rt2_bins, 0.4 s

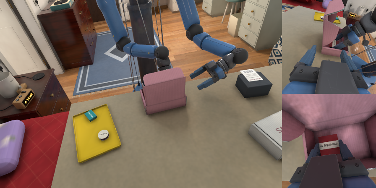R 527 49 56, 53 3 -85, 6 -100 0, 62. L 564 178 142, 6 -91 -42, -100 -7 2, 82. Base. Camera 1227 -103 716, -75 0 -66, 12 98 -14

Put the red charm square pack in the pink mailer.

0 132 129 114 127 128 127 45 128 128 128 128 128 128 32 128 128 128
